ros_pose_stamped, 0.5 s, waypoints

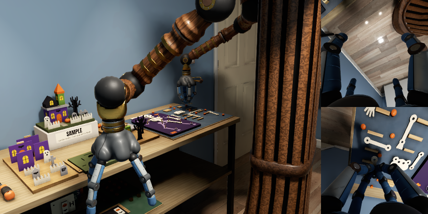R 611 -568 77, 0 0 -100, 71 71 0, 7, tips 0 -14 177, 13 2 178, 2 13 178, -13 -3 177. L 217 618 128, 0 0 -100, 0 -100 0, 195, tips 0 110 179, 110 0 179, 0 -110 179, -110 0 179. Base. Camera -286 1164 559, 52 -81 -26, -85 -53 -4
right_pose: {position: {x: 0.6113, y: -0.5685, z: 0.0775}, orientation: {x: 0.382, y: 0.924, z: -0.001, w: 0.001}}
right_gripper: {position: 0.0074}
right_thumb: {thumb_x: 0.0000, thumb_y: -0.0137, thumb_z: 0.1774}
right_index: {index_x: 0.0135, index_y: 0.0022, index_z: 0.1782}
right_middle: {middle_x: 0.0021, middle_y: 0.0133, middle_z: 0.1780}
right_ring: {ring_x: -0.0135, ring_y: -0.0032, ring_z: 0.1774}
left_pose: {position: {x: 0.2167, y: 0.6176, z: 0.1275}, orientation: {x: -1.000, y: 0.000, z: 0.001, w: 0.000}}
left_gripper: {position: 0.1954}
left_thumb: {thumb_x: 0.0000, thumb_y: 0.1097, thumb_z: 0.1788}
left_index: {index_x: 0.1097, index_y: 0.0000, index_z: 0.1788}
left_middle: {middle_x: 0.0000, middle_y: -0.1098, middle_z: 0.1788}
left_ring: {ring_x: -0.1098, ring_y: 0.0000, ring_z: 0.1788}
base: {forward: 0.0000, left: 0.0000, turn_left: 0.000}

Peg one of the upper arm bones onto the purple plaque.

right_pose: {position: {x: 0.6411, y: -0.3655, z: 0.0746}, orientation: {x: 0.217, y: 0.976, z: 0.003, w: 0.000}}
right_gripper: {position: 0.0000}
right_thumb: {thumb_x: 0.0000, thumb_y: -0.0079, thumb_z: 0.1743}
right_index: {index_x: 0.0027, index_y: 0.0002, index_z: 0.1722}
right_middle: {middle_x: 0.0003, middle_y: 0.0028, middle_z: 0.1723}
right_ring: {ring_x: -0.0035, ring_y: -0.0001, ring_z: 0.1726}
left_pose: {position: {x: 0.2172, y: 0.6180, z: 0.1269}, orientation: {x: -1.000, y: 0.000, z: 0.001, w: 0.000}}
base: {forward: 0.0001, left: 0.0002, turn_left: 0.000}
